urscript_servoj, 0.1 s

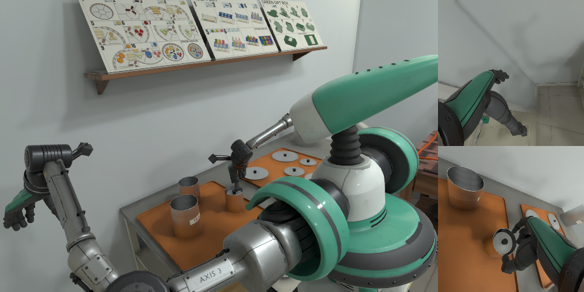R joints 117 23 -109 108 -109 89 -62, 491 -42 119, -1 2 -100, 84 -54 -2, 38, tips 15 11 115, 15 86 119, 7 43 74, -9 40 65, -21 39 59. L joints 75 88 -38 90 69 -87 29, 470 575 292, 1 0 -100, -85 -53 -1, 96, tips 15 21 118, 21 -114 119, 4 -115 120, -12 -115 117, -28 -112 97. Torso joints 239. Base. Camera -188 558 664, 73 -58 -37, -64 -76 -7
servoj([2.0392, 0.4059, -1.9087, 1.8882, -1.9010, 1.5542, -1.0871]) # right
rq_move(153) # right
set_thumb([0.015, 0.011, 0.115]) # right
set_index([0.015, 0.086, 0.119]) # right
set_middle([0.007, 0.043, 0.074]) # right
set_ring([-0.009, 0.040, 0.065]) # right
set_little([-0.021, 0.039, 0.059]) # right
servoj([1.3139, 1.5285, -0.6712, 1.5730, 1.2106, -1.5201, 0.5066]) # left
rq_move(0) # left
set_thumb([0.015, 0.021, 0.118]) # left
set_index([0.021, -0.114, 0.119]) # left
set_middle([0.004, -0.115, 0.120]) # left
set_ring([-0.012, -0.115, 0.117]) # left
set_little([-0.028, -0.112, 0.097]) # left
set_torso([0.239])
set_base([0.000, 0.000, 0.0000])

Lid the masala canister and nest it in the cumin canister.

servoj([2.0357, 0.4028, -1.8955, 1.8941, -1.8730, 1.5633, -1.0873]) # right
rq_move(130) # right
set_thumb([0.017, 0.004, 0.125]) # right
set_index([0.015, 0.090, 0.125]) # right
set_middle([0.007, 0.044, 0.074]) # right
set_ring([-0.010, 0.040, 0.065]) # right
set_little([-0.028, -0.113, 0.096]) # left
